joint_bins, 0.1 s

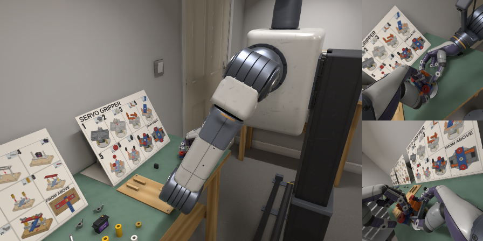R joints 33 49 -87 95 8 25 111, 367 -37 52, -36 90 -26, 93 37 -1, 47, tips 15 15 124, 24 77 125, 6 77 125, -10 43 56, -22 42 51. L joints 22 21 -77 130 -9 -101 68, 318 -6 84, 0 0 -100, -99 15 0, 27, tips 15 -26 124, 24 -68 125, 6 -68 125, -10 -41 66, -21 -39 59. Torso joints 826. Base. Camera -71 757 596, 48 -78 -39, -86 -52 -1

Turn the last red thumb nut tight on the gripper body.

128 128 128 128 128 128 128 85 128 128 128 128 128 128 128 128 128 128 128 128 128 128 128 128 128 128 128 128 129 128 48 128 128 128 128 128 128 128 128 128 128 128 128 128 128 128 128 128 128 128
